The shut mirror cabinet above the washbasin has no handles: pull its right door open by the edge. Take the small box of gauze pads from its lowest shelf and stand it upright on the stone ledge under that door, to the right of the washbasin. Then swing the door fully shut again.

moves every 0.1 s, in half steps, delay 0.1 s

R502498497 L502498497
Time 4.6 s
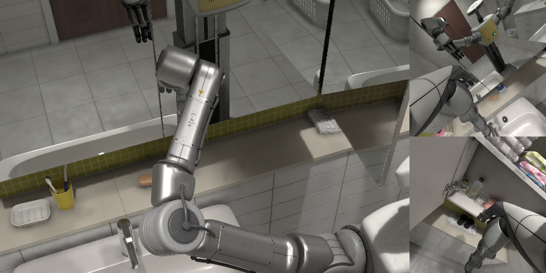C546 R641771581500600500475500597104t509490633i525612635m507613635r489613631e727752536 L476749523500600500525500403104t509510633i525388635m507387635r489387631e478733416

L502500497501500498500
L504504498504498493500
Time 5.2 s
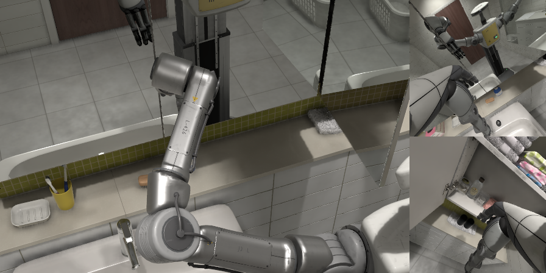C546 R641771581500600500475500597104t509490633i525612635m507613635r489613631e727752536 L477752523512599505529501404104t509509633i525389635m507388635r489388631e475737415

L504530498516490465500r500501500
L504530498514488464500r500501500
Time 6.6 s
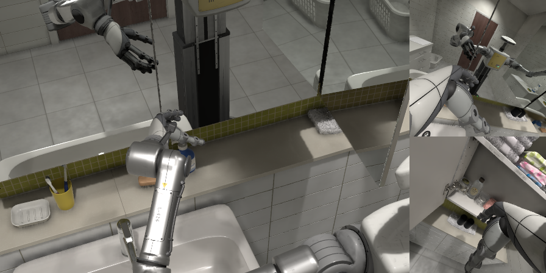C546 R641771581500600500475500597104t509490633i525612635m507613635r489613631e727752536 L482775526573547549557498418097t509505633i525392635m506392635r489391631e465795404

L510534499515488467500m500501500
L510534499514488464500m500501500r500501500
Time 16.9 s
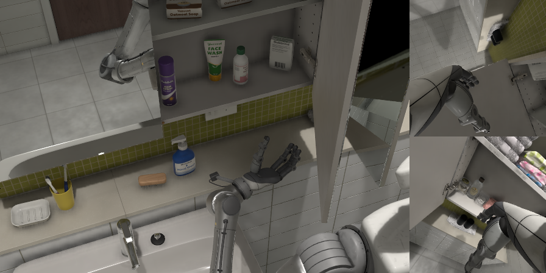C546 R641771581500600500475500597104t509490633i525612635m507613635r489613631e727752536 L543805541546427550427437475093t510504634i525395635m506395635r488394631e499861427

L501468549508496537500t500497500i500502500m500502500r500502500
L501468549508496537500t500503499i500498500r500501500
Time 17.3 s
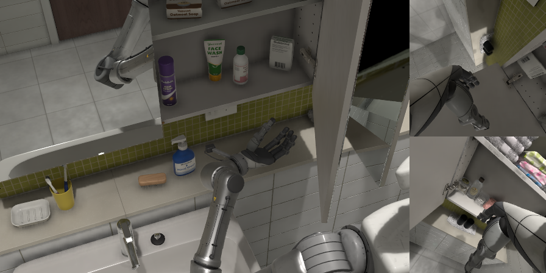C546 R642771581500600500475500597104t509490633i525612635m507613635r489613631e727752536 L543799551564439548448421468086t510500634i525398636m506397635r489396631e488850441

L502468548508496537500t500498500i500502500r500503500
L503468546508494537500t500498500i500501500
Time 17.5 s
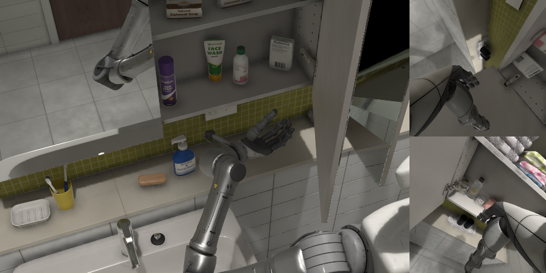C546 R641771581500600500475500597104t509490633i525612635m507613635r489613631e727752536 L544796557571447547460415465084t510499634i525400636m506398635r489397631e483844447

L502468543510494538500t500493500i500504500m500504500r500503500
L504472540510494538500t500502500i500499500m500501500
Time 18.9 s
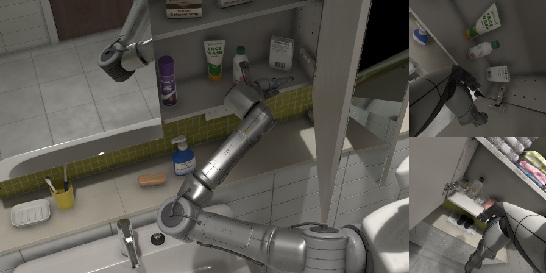C546 R642771581500600500475500597104t509490633i525612635m507613635r489613631e727752536 L547783582584513552546432443063t512488634i525409635m506409635r489408631e476809478

L505492503511496537500t500497500i500502500m500501500r500501500
L504494500509498536500t500501500i500501500
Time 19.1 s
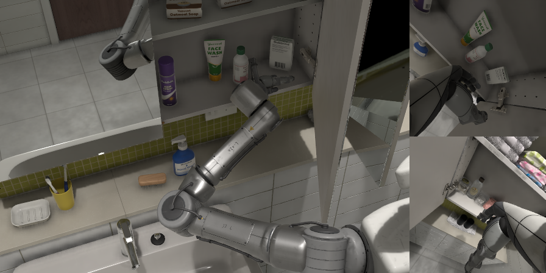C546 R642771581500600500475500597104t509490633i525612635m507613635r489613631e727752536 L547782583581523554556441441058t513486634i525412635m506410635r489411631e477805480

L504492500510500538500i500501500m500501500r500501500
L503492499510502538500
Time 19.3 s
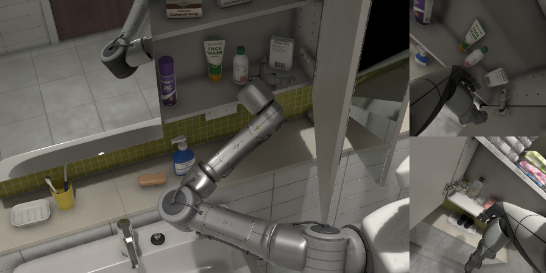C546 R642771581500600500475500597104t509490633i525612635m507613635r489613631e727752536 L547782583577531555563451440057t513485634i525412635m506411635r489411631e477803482

L504494498508504537500
L504494498506504536500
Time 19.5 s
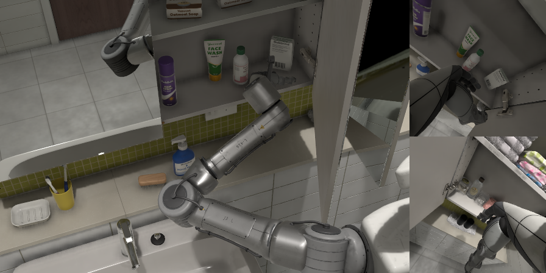C546 R642771581500600500475500597104t509490633i525612635m507613635r489613631e727752536 L547782584572540556569463438058t513486634i525413635m506411635r489411631e477799484

L503494499506506536500
L500492500508508537500
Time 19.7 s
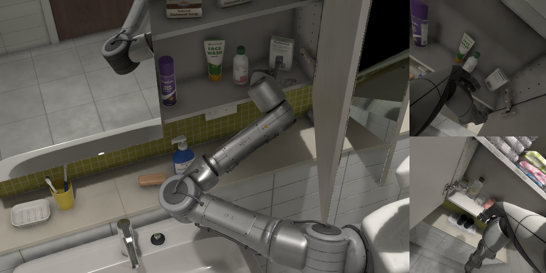C546 R642771581500600500475500597104t509490633i525612635m507613635r489613631e727752536 L547782584567548556572474436058t513486634i525413635m506411635r489411631e478796485

L500492500508510537500
L500492500506512536500
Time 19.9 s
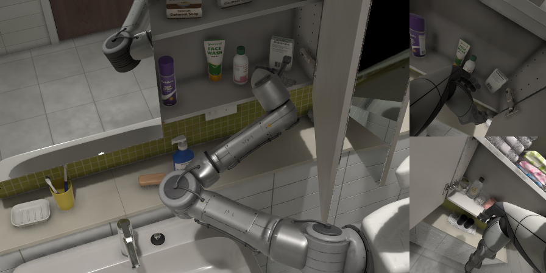C546 R642771581500600500475500597104t509490633i525612635m507613635r489613631e727752536 L547782584562556556573485434058t513486634i525413635m506411635r489411631e478794486

L502492501506512536500
L501490503506512536500
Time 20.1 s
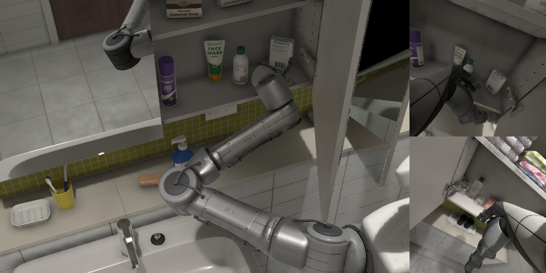C546 R642771581500600500475500597104t509490633i525612635m507613635r489613631e727752536 L547781584556563555572497430058t513486634i525413635m506411635r489411631e478791487

L501490503506514536500
L500490504507516535500e499476502
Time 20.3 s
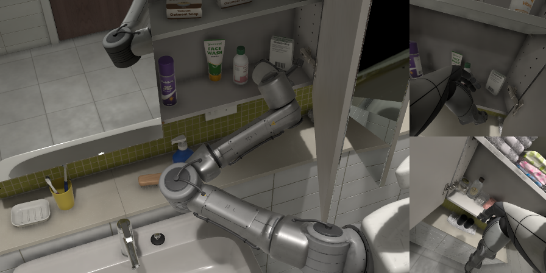C546 R642771581500600500475500597104t509490633i525612635m507613635r489613631e727752536 L547781585549568554568508427058t513486634i525413635m506411635r489411631e478788487

L499490506508518533500e498478499
L498488508508518533500e498476499
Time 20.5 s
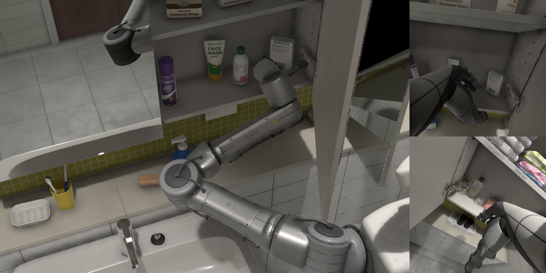C546 R642771581500600500475500597104t509490633i525612635m507613635r489613631e727752536 L547780585543573553562518424058t513486634i525413635m506411635r489411631e478786487

L499488506508518533500e500480504
L499490506507518535500
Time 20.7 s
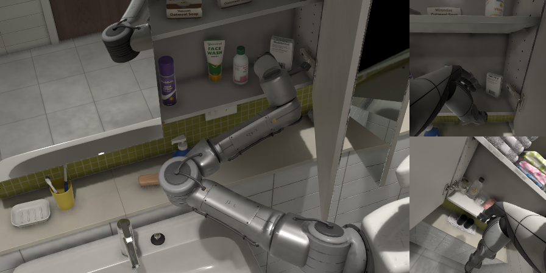C546 R642771581500600500475500597104t509490633i525612635m507613635r489613631e727751536 L546779587538577552554527421058t513486634i525413635m506411635r489411631e477783487

L499488506507518532500
L499490506508516530500
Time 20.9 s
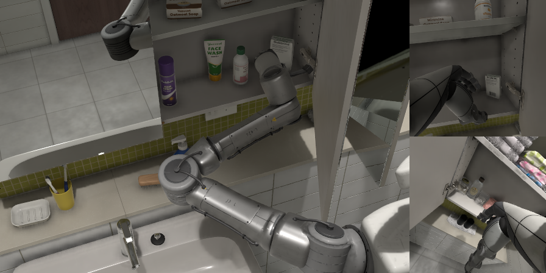C546 R642771581500600500475500597104t509490633i525612635m507613635r489613631e727752536 L546779587531580552545536418058t513486634i525413635m506411635r489411631e477781487

L500492504507514527500
L501494503505512519500
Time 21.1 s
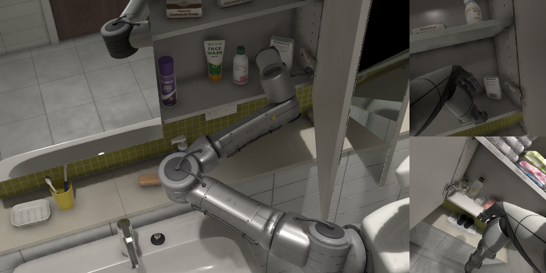C546 R642771581500600500475500597104t509490633i525612635m507613635r489613631e727752536 L545778589525582552536542417058t513486634i525413635m506411635r489411631e477779487

L500494500503508511500
L498496499501504505500
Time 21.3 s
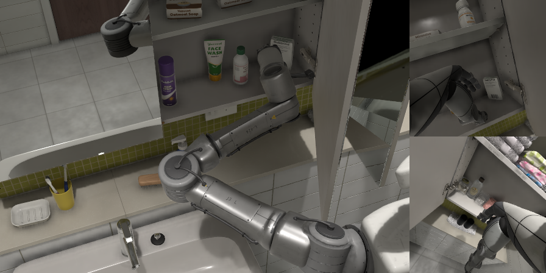C546 R642771581500600500475500597104t509490633i525612635m507613635r489613631e727752536 L545777589521583552528546416058t513486634i525413635m506411635r489411631e477778487

hold
hold
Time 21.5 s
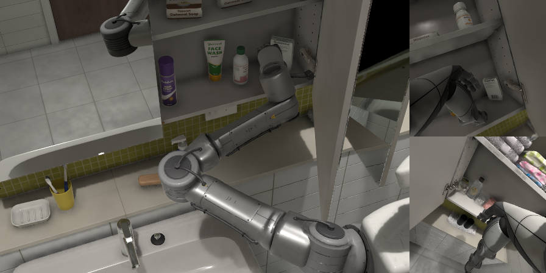C546 R642771581500600500475500597104t509490633i525612635m507613635r489613631e727752536 L545777589519583552526547416058t513486634i525413635m506411635r489411631e477778487

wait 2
L502498497
hold
L502498497
hold
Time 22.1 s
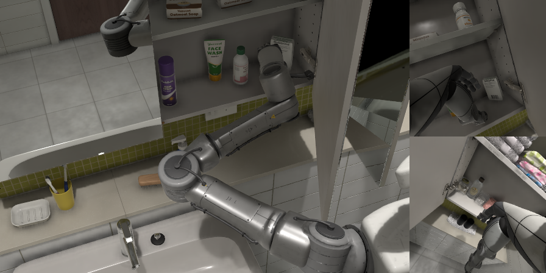C546 R642771581500600500475500597104t509490633i525612635m507613635r489613631e727752536 L545777589520583552526547416058t513486634i525413635m506411635r489411631e477778487

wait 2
L504498509504502505500t500499500m500501500r500501500
L508498526505506510500i500501500m500502500r500502500
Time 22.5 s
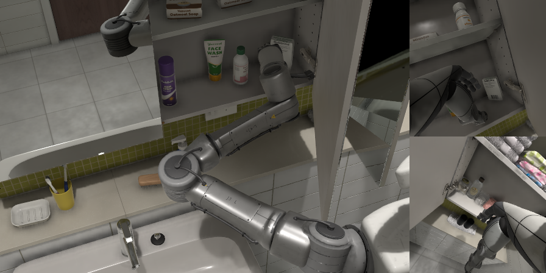C546 R642771581500600500475500597104t509490633i525612635m507613635r489613631e727752536 L545777590519583553526547416058t513486634i525413635m506411635r489411631e477778487

L513500548509512517500t500497500i500502500m500501500
L518500564512516523500t500492500i500505500m500502500r500502500
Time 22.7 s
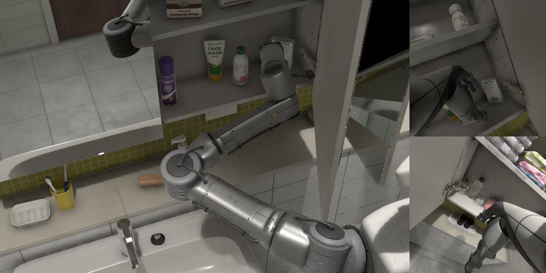C546 R642771581500600500475500597104t509490633i525612635m507613635r489613631e727752536 L546777593517583554521550416056t513486634i525413635m506413635r489412631e479779489

L521500573515518525500t500499500i500501500m500501500r500501500e531506542
L522498576516518528500t500496500i500503500m500503500r500501500e537498543
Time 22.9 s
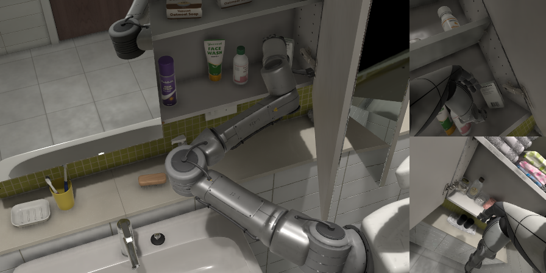C546 R642771581500600500475500597104t509490633i525612635m507613635r489613631e727752536 L548777601513582556511555417050t513481634i525416635m506413635r489413631e481779492

L520498575516518528500t500503500i500499500m500501500
L520500572514518527500
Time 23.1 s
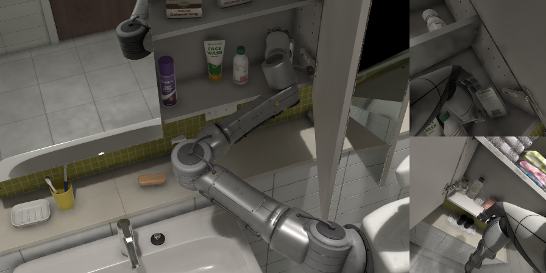C546 R642771581500600500475500597104t509490633i525612635m507613635r489613631e727752536 L550777610509580560499560420049t513481634i525416635m506415635r489414631e485779497

L518504564508518526500
L514506550501516526500t500501500
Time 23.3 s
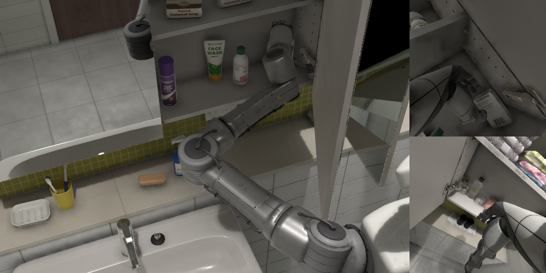C546 R642771581500600500475500597104t509490633i525612635m507613635r489613631e727752536 L552778618505578562488562423052t513483634i525415635m506415635r489414631e489778501

L512510535491514527500
L508512521482512526500
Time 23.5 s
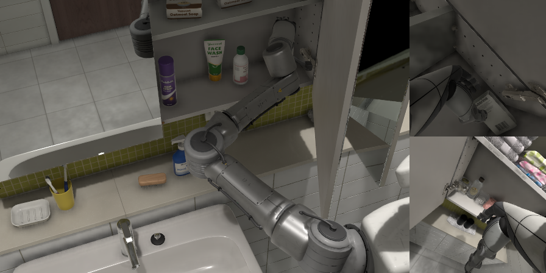C546 R642771581500600500475500597104t509490633i525612635m507613635r489613631e727752536 L553779623501579561478559423052t513483634i525415635m506415635r489414631e492776504

L508516514478510524500
L504518509478508524500
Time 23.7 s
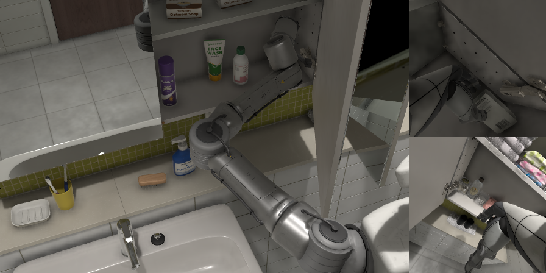C546 R642771581500600500475500597104t509490633i525612635m507613635r489613631e727752536 L554781625496584555469551420052t513483634i525415635m506415635r489414631e495770506

L499522506479508523500e535452519
L496522502480508521500
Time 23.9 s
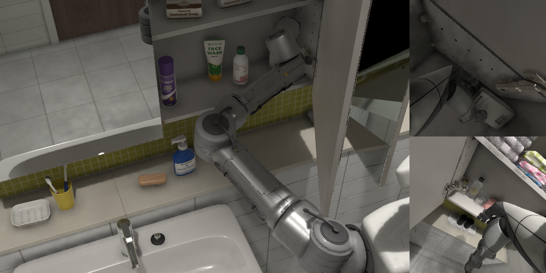C546 R642771581500600500475500597104t509490633i525612635m507613635r489613631e727752536 L554783626490587548463541417052t513483634i525415635m506415635r489414631e498765508

L496518500485506514500
L495510497489504510500
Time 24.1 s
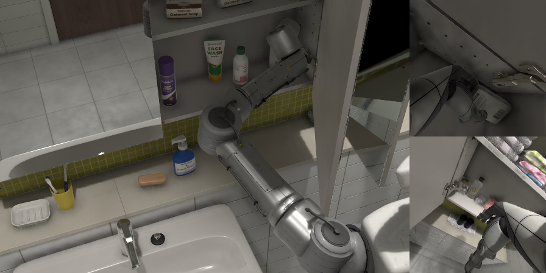C546 R642771581500600500475500597104t509490633i525612635m507613635r489613631e727752536 L554786627485589542458533416052t513483634i525415635m506415635r489414631e501761509

L496506495
hold
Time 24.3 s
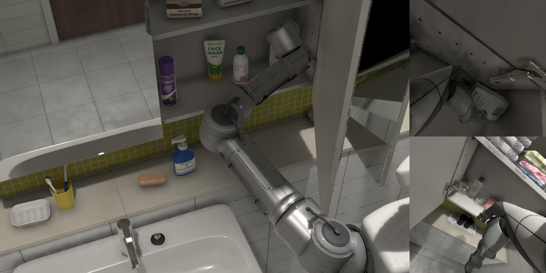C546 R642771581500600500475500597104t509490633i525612635m507613635r489613631e727752536 L553787626483590540456529415052t513483634i525415635m506415635r489414631e503759510

hold
Lt500498500i500502500m500502500r500502500
Lt501495500i500505500m500505500r500505500
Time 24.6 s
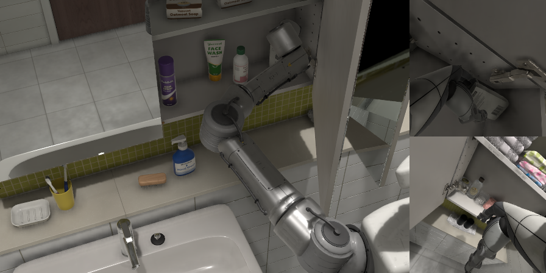C546 R642771581500600500475500597104t509490633i525612635m507613635r489613631e727752536 L553787626483590540456529415052t513483634i525415635m506415635r489414631e503759510

Lr500505500
Lt501496500i500505500m500505500r500505500
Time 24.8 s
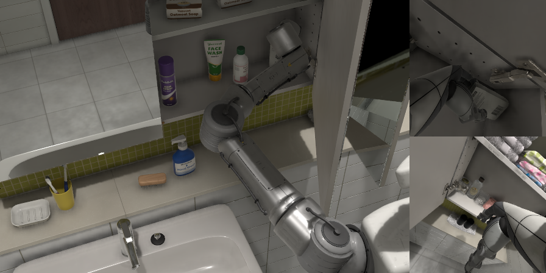C546 R642771581500600500475500597104t509490633i525612635m507613635r489613631e727752536 L553788626483590540456529415046t513481634i525418635m506418635r489417631e503759510

Lt501496500i500505500m500505500r500505500
Lt501496500i500505500m500505500r500505500
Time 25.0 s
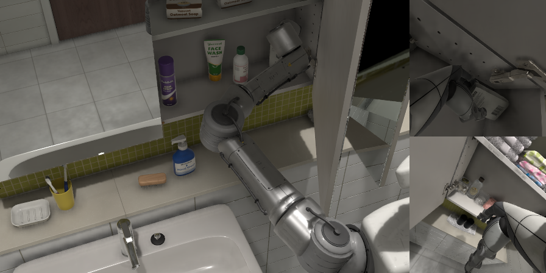C546 R642771581500600500475500597104t509490633i525612635m507613635r489613631e727752536 L553788626483590540456529415041t514478634i525421635m506421635r489420631e503759510

Lt501496500i500505500m500505500r500505500
L498498496t501496500i500505500m500505500r500505500
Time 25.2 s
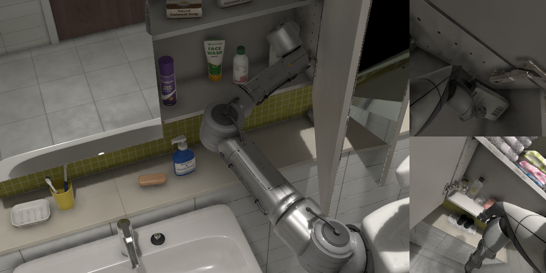C546 R642771581500600500475500597104t509490633i525612635m507613635r489613631e727752536 L553788626483590540456529415035t514476634i525425635m506424635r489424631e503759510

Lt501496500i500505500m500505500r500505500
Lt501496500i500505500m500505500r500505500
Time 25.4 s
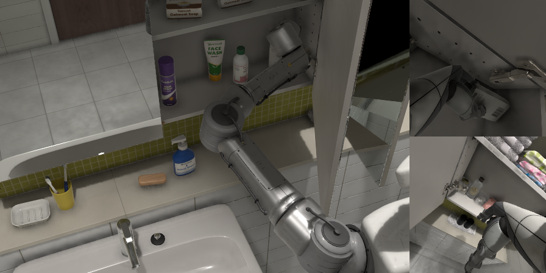C546 R642771581500600500475500597104t509490633i525612635m507613635r489613631e727752536 L553788626483590540456529415029t515473634i525428636m506427635r489427631e503759510

Lt501496500i500505500m500505500r500505500
Lt500501500i500506500m500505500r500505500
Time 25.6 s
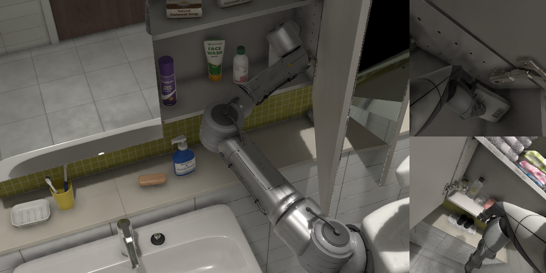C546 R642771581500600500475500597104t509490633i525612635m507613635r489613631e727752536 L553788626483590540456529415025t515472634i525430636m506430636r489430632e503759510

Lt500498500i500501500m500501500
Lt501492498i500502499m500500499r500501499
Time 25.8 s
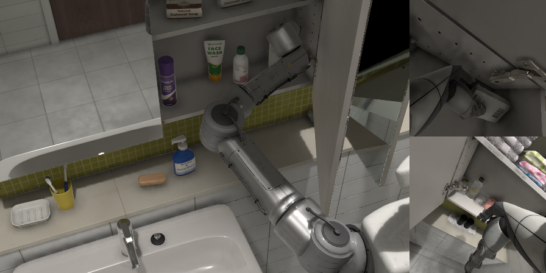C546 R642771581500600500475500597104t509490633i525612635m507613635r489613631e727752536 L553787626483590540456529415024t515473634i525433636m506433636r489432632e503759510

Lt501487497i500503498m500500499r500501499
Lt501487497i499506498m500502499
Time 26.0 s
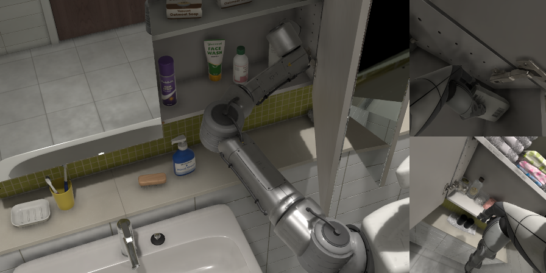C546 R642771581500600500475500597104t509490633i525612635m507613635r489613631e727752536 L553787626483590540456529415023t515472634i525432636m506432635r489432631e503759510

Lt501488497i499507498m500504499r500501500
Lt501488497
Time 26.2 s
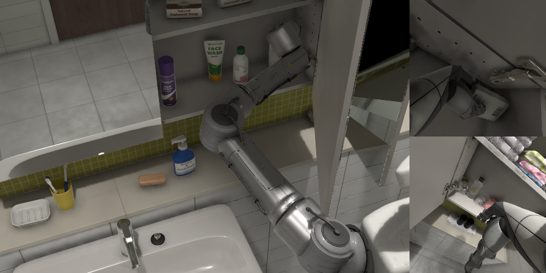C546 R642771581500600500475500597104t509490633i525612635m507613635r489613631e727752536 L553788626483590540456529415022t515470634i525432635m506432635r489432631e503759510

Lt501488497
Lt501488497m500503499r500502499
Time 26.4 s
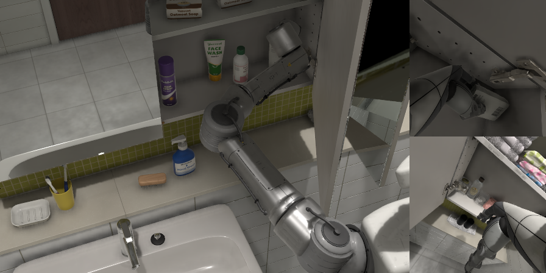C546 R642771581500600500475500597104t509490633i525612635m507613635r489613631e727752536 L553788626483590540456529415022t515470634i525432635m506432635r489432632e503759510

Lt501488497
Lt501488497
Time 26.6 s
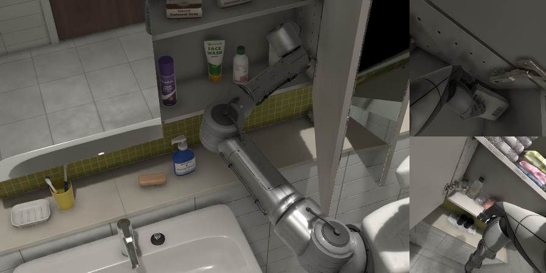C546 R642771581500600500475500597104t509490633i525612635m507613635r489613631e727752536 L553788626483590540456529415022t515470634i525432635m506432635r489432631e503759510

Lt501488497r500501500
Lt501488497
L498498496t501488497
Lt501488497
Lt501488497
Lt501488497
Lt501488497
L497496493t501488497
L497492489t501488497
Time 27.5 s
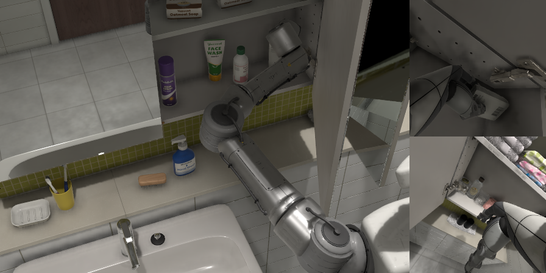C546 R642771581500600500475500597104t509490633i525612635m507613635r489613631e727752536 L553788626483590540456529415022t515470634i525432635m506432635r489432631e503759510

L496486476t501488497
L494484459t500488497
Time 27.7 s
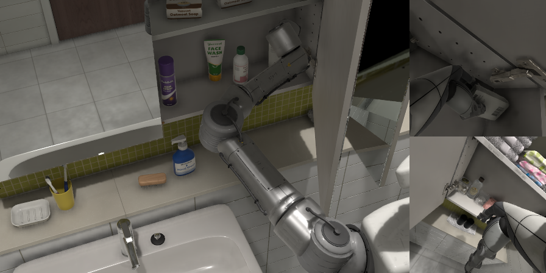C546 R642771581500600500475500597104t509490633i525612635m507613635r489613631e727752536 L553787626483590540456529415022t515470634i525432635m506432635r489432631e502759510

L489486440t500488497
L487492425t500488497
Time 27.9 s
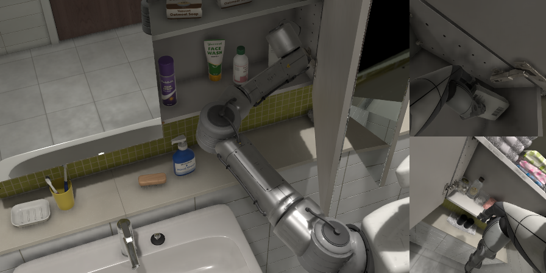C546 R642771581500600500475500597104t509490633i525612635m507613635r489613631e727752536 L553786622483590540456529415022t515470634i525432635m506432635r489432631e500758507

L485496416t500488497
L484498414t500488497e454492452
